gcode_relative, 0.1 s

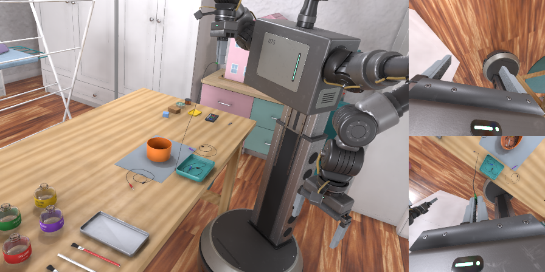R 395 -24 443, 8 20 -98, -24 -95 -21, 5. L 413 478 161, 0 0 -100, 0 -100 0, 110. Base. Camera 1038 774 693, -55 -70 -46, -82 55 13

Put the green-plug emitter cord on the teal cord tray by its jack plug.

T1 G91 G1 X-5.9 Y-5.3 Z0.3 A-0.1 B-0.4 C1.6 S0.2
T2 G91 G1 X0.4 Y0.2 Z0.3
